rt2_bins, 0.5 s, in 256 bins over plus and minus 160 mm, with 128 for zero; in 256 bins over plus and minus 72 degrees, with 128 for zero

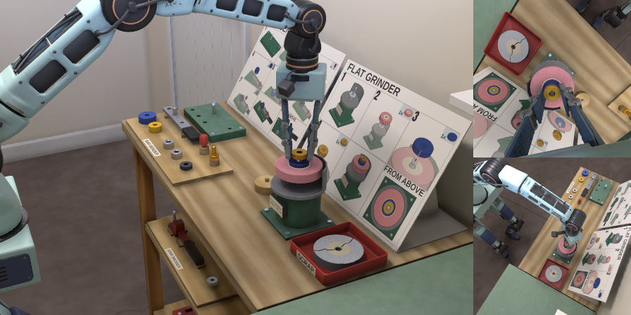R 662 -3 178, 1 0 -100, -81 58 0, 31. Base. Camera 47 -1066 798, 36 81 -46, 91 -41 -2

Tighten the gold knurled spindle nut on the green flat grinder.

0 128 128 128 128 129 22 215 128 128 128
